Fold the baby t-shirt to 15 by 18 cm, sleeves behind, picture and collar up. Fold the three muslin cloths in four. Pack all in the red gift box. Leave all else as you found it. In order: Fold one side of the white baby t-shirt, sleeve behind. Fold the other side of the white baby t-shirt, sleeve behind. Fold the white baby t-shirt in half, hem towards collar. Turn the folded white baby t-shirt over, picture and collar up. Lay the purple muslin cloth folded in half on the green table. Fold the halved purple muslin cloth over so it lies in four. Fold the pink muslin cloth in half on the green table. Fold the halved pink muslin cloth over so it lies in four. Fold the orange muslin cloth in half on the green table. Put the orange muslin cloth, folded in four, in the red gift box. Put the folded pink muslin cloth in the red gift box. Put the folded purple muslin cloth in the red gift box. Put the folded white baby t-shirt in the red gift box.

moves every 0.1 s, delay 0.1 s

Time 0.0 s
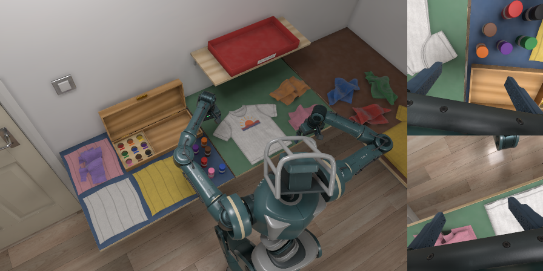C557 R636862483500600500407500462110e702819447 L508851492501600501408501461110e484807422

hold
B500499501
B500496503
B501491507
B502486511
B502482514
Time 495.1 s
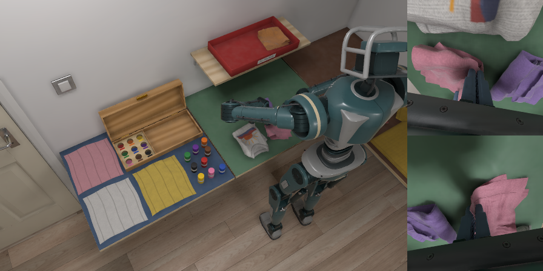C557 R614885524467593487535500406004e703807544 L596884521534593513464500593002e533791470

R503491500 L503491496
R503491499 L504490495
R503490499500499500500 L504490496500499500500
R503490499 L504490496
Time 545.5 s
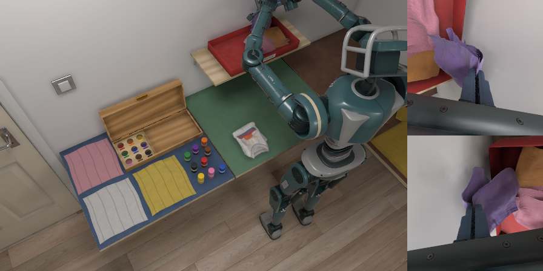C557 R588769621439570537538567436003e679750556 L571768611497570571462433564003e553747502

hold
hold
hold
hold
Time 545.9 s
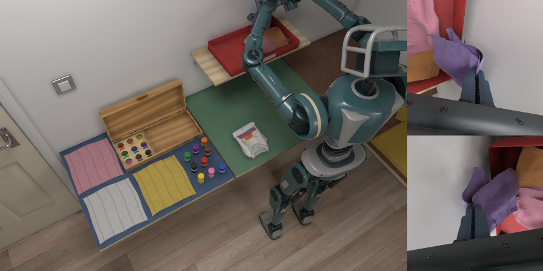C557 R588769621439570537538567436003e679750556 L571768611497570571462433564003e553747502

hold
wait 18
R499502502 L498502502500500501500
R498504503 L498504503
R498507504501501501500 L498508504501500501500
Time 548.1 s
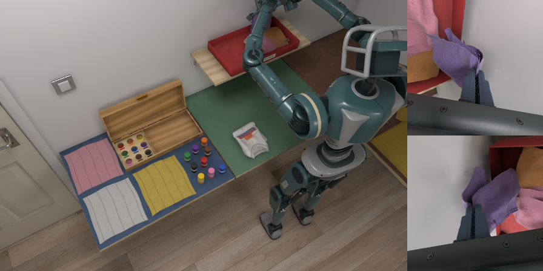C557 R587769622439570537538567436003e678750556 L571768612497570571462433564003e553747502

R498509504 L498510503
R499512502 L499511502e498502499
R500512501 L499511500
R501510499 L501509498
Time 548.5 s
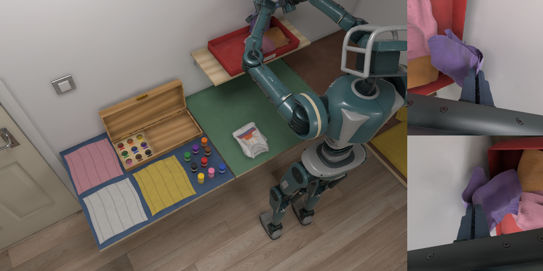C557 R587774623439569538537568437003e678752556 L570773613496569572463432563003e553748503

R502508497 L502508497
R504505494 L503505495
R505503492499500499500 L504503492
R506502490 L506502490499500499500
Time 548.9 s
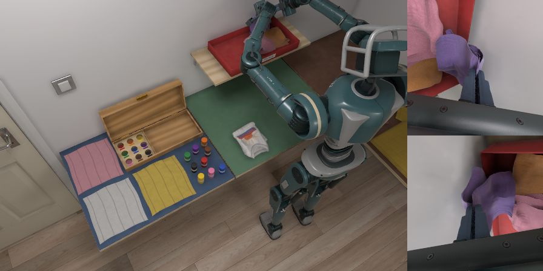C557 R588776621439569538537568437003e681755557 L571775612496569572463432563003e551749502

R507502490499500499500 L506502489
R507502490e514498504 L506501490498500499500
R506501490499500499500 L506501490
R506500490 L506501490
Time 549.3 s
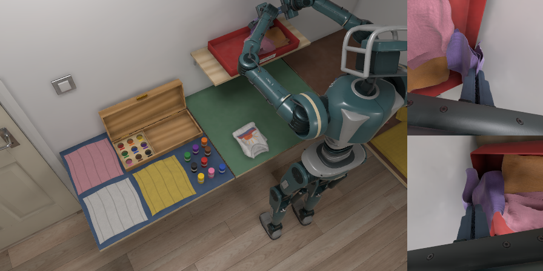C557 R590777617440570537538567436003e687755559 L574776607497571571462434565003e549750500

R506501490498499499500 L505501490499499500500
R506502491 L505501491
R506501492 L506500492499500499500
R505500493499500500500 L505500493
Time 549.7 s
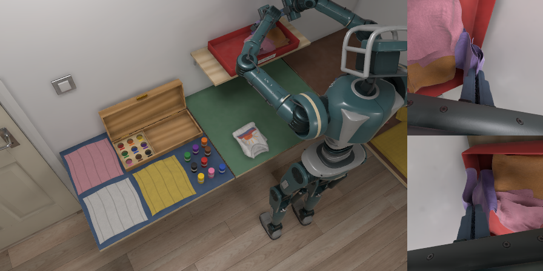C557 R593777613440572535539565435003e691755560 L576777603497571570461435565003e547749498

R503500495 L503500495499500499500
R501500497 L501501497499500500500
hold
hold
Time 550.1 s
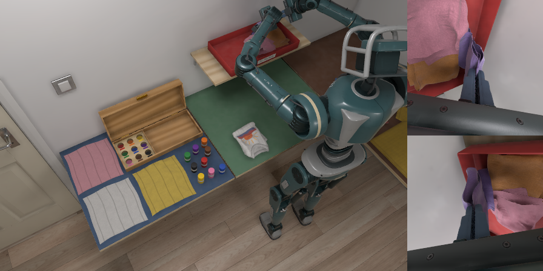C557 R594777611440572535539564434003e693756560 L578777601498572569461436566003e546749497

hold
R501500498500500499500 L501500498
R502500496 L502500496499500500500
R504500494499501499500 L503500494499500499500
R505501493498501499500 L505500493499500499500
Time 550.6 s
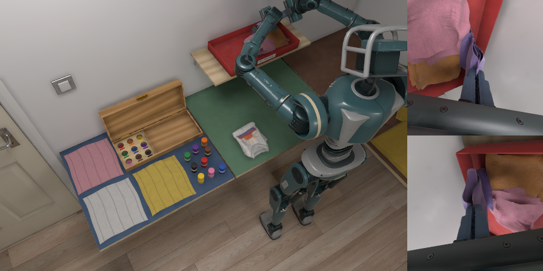C557 R594777610441573535540564434003e694755560 L578777600498573569461436566003e545749497

R505502492498500499500 L505502492498500499500
R505502492498500499500 L505502492498500499500
R505503492498500499500 L504503492498500499500
R505503493498500499500 L504503492498500499500e498497498
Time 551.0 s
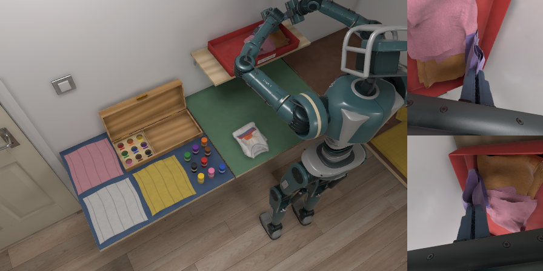C557 R596778606442574533540561432003e696756560 L580777597499574567460438568003e544749496

R505504493498500498500 L504504493497500498500e498497498
R504504494497500498500 L504504493
R503504495 L503504494498500499500
R502503497499500499500 L502503496498500499500
